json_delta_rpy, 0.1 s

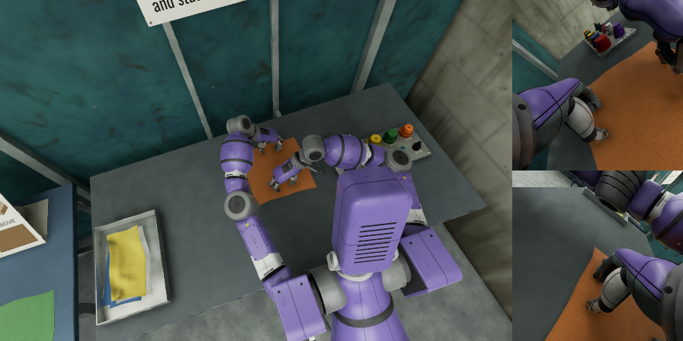R 503 68 15, 0 0 -100, 0 100 0, 45, tips 15 16 125, 24 76 126, 6 77 125, -10 40 66. L 680 68 15, 1 0 -100, 1 100 0, 44, tips 15 -17 124, 24 -77 125, 6 -76 125, -10 -41 66. Base. Camera 91 235 989, 46 -7 -88, -30 -95 -8

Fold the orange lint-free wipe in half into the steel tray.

{"right": {"position": {"x": 0.7, "y": -0.3, "z": 1.4}, "thumb": {"thumb_x": 0.6, "thumb_y": 0.7, "thumb_z": -1.1}}, "left": {"position": {"x": -0.4, "y": 0.0, "z": 0.7}}}
